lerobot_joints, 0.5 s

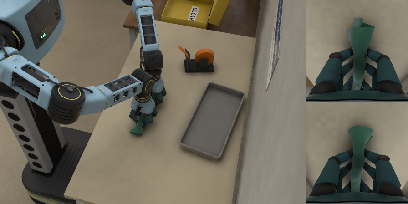R joints 78 21 -106 83 -99 69 68, 476 -65 18, 0 0 -100, -100 6 0, 1, tips 19 -6 131, 19 11 131, -19 15 131, -19 -12 131. L joints 75 17 -101 78 -102 72 61, 482 42 17, 0 0 -100, 100 -6 0, 1, tips 19 13 131, 19 -3 131, -19 -6 131, -19 12 131. Torso joints 808. Base. Camera 750 -859 1145, -18 61 -77, 96 28 0
{"right_j1.pos": 78.5, "right_j2.pos": 20.8, "right_j3.pos": -106.4, "right_j4.pos": 82.7, "right_j5.pos": -98.9, "right_j6.pos": 68.6, "right_j7.pos": 68.4, "right_grip.pos": 1, "right_thumb_x.pos": 18.7, "right_thumb_y.pos": -5.9, "right_thumb_z.pos": 130.5, "right_index_x.pos": 18.6, "right_index_y.pos": 11.4, "right_index_z.pos": 131.1, "right_middle_x.pos": -18.6, "right_middle_y.pos": 15.1, "right_middle_z.pos": 131.4, "right_ring_x.pos": -18.6, "right_ring_y.pos": -11.8, "right_ring_z.pos": 131.5, "left_j1.pos": 74.7, "left_j2.pos": 16.7, "left_j3.pos": -101.4, "left_j4.pos": 77.8, "left_j5.pos": -101.8, "left_j6.pos": 71.8, "left_j7.pos": 61.3, "left_grip.pos": 1, "left_thumb_x.pos": 18.7, "left_thumb_y.pos": 13.3, "left_thumb_z.pos": 131.0, "left_index_x.pos": 18.6, "left_index_y.pos": -3.5, "left_index_z.pos": 131.2, "left_middle_x.pos": -18.6, "left_middle_y.pos": -6.4, "left_middle_z.pos": 131.2, "left_ring_x.pos": -18.6, "left_ring_y.pos": 12.3, "left_ring_z.pos": 130.9, "t1.pos": 808.4, "forward.pos": 0.0, "left.pos": 0.0, "turn_left.pos": 0.0}

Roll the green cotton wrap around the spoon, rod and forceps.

{"right_j1.pos": 81.9, "right_j2.pos": 21.9, "right_j3.pos": -104.4, "right_j4.pos": 84.6, "right_j5.pos": -96.3, "right_j6.pos": 72.1, "right_j7.pos": 67.9, "right_grip.pos": 0, "right_thumb_x.pos": 18.7, "right_thumb_y.pos": -1.1, "right_thumb_z.pos": 128.3, "right_index_x.pos": 18.6, "right_index_y.pos": 0.6, "right_index_z.pos": 126.6, "right_middle_x.pos": -18.6, "right_middle_y.pos": 2.8, "right_middle_z.pos": 126.9, "right_ring_x.pos": -18.6, "right_ring_y.pos": 0.5, "right_ring_z.pos": 126.6, "left_j1.pos": 77.9, "left_j2.pos": 17.7, "left_j3.pos": -99.3, "left_j4.pos": 79.9, "left_j5.pos": -99.5, "left_j6.pos": 75.4, "left_j7.pos": 61.2, "left_grip.pos": 0, "left_thumb_x.pos": 18.7, "left_thumb_y.pos": 6.7, "left_thumb_z.pos": 128.6, "left_index_x.pos": 18.6, "left_index_y.pos": 6.5, "left_index_z.pos": 126.3, "left_middle_x.pos": -18.6, "left_middle_y.pos": 4.0, "left_middle_z.pos": 126.6, "left_ring_x.pos": -18.6, "left_ring_y.pos": 2.1, "left_ring_z.pos": 126.8, "t1.pos": 809.4, "forward.pos": 0.0, "left.pos": -0.1, "turn_left.pos": 0.0}
